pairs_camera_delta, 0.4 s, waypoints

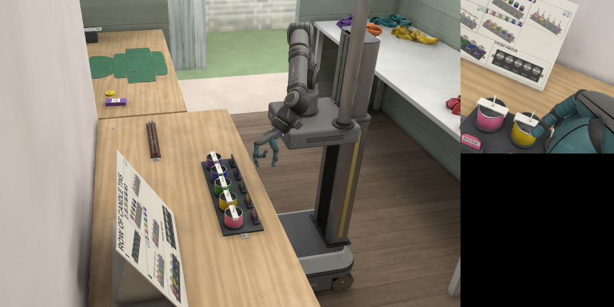R 112 32 1478, 4 99 13, -100 4 -6, 23, tips 12 15 104, 13 64 105, 5 37 62. Base. Camera 971, 1 -85 -53

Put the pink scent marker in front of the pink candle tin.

done
